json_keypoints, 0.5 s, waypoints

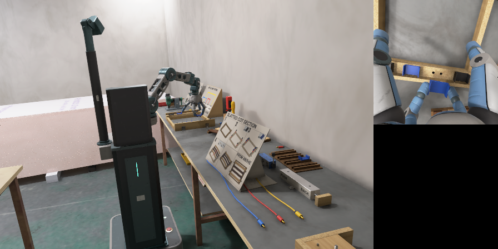R 426 -554 125, 15 -4 -99, -59 -81 -5, 151, tips 0 -118 142, 93 0 158, 0 51 158, -32 0 158. Base. Camera -1668 50 597, 94 -23 -25, -26 -96 -7
{"arm": {"points": [408.5, -548.5, 243.1, 476.5, -484.9, 129.1, 376.3, -622.6, 120.0], "thumb": [0.0, -118.4, 142.1], "index": [93.2, 0.0, 157.6], "middle": [0.0, 51.1, 158.3], "ring": [-31.7, 0.0, 157.8]}, "base": [0.0, 0.0, 0.000]}

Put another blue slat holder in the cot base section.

{"arm": {"points": [410.0, -550.2, 220.5, 474.0, -493.9, 105.8, 382.7, -619.0, 98.3], "thumb": [0.0, -118.1, 142.6], "index": [93.1, 0.0, 157.6], "middle": [0.0, 31.7, 154.7], "ring": [-17.7, 0.0, 152.9]}, "base": [0.1, 0.0, 0.000]}
